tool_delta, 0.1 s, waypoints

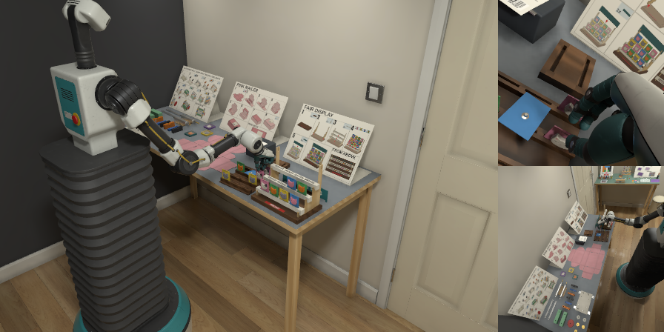R 53 912 1710, -7 99 13, 65 -5 76, 12, tips 15 33 125, 24 60 125, 6 61 126, -10 40 66, -21 39 59. Base. Camera 1798, 0 47 88, 100 0 0

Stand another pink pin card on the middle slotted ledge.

R500499509500500500492t500505500i500496500m500496500r500500500l500500500 B500499500
